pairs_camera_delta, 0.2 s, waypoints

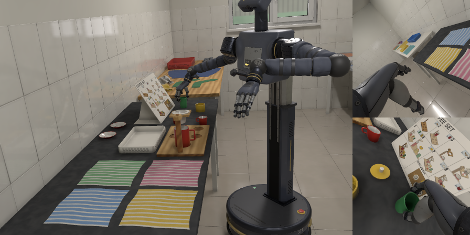R 50 -135 2497, 9 95 31, -88 21 -42, 47, tips 15 15 124, 23 78 125, 6 77 125, -10 40 59, -21 39 53. L 266 -15 1352, -6 99 10, 53 -5 84, 96, tips 15 12 123, 21 -104 125, 4 -106 126, -13 -106 122, -28 -104 102. Base. Camera 706, -8 -95 -31

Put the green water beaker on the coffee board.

R: position x=-1 y=-10 z=-4 grip=-15 thumb thumb_x=+0 thumb_y=+16 thumb_z=-2 index index_x=-1 index_y=-8 index_z=-1 middle middle_x=+0 middle_y=-8 middle_z=-2 ring ring_x=+0 ring_y=+1 ring_z=-1 little little_x=+0 little_y=+0 little_z=-1 | L: position x=+0 y=+0 z=+0 grip=-1 thumb thumb_x=+0 thumb_y=+0 thumb_z=+0 index index_x=+0 index_y=-2 index_z=+0 middle middle_x=+0 middle_y=+0 middle_z=+0 ring ring_x=+0 ring_y=+1 ring_z=+0 little little_x=+0 little_y=-1 little_z=-1 | base forward=+0 left=+0 turn_left=+0.0
